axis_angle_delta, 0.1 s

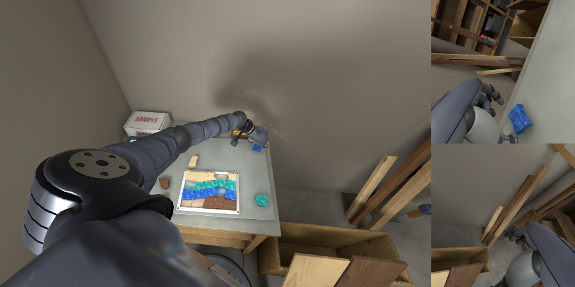R 488 -364 438, 0 0 -100, 100 0 0, 96, tips 15 -12 123, 21 106 124, 4 106 125, -13 107 122, -28 104 102. L 679 238 65, 39 9 -92, -23 97 0, 35, tips 15 -12 124, 15 -81 125, 7 -43 74, -10 -40 66, -21 -39 59. Head 40 50. Camera 110 49 736, 49 41 -77, 64 -77 0

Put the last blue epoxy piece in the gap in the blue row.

right position: -0.1 0.0 0.0
left position: 1.0 -0.1 -0.3; rotation: 0.16 -0.59 0.79 2.0; gripper: 3.5; thumb: 0.0 0.0 0.0; index: 0.0 0.0 0.0; middle: 0.0 0.0 0.0; ring: 0.0 0.0 -0.1; little: 0.0 0.0 0.0
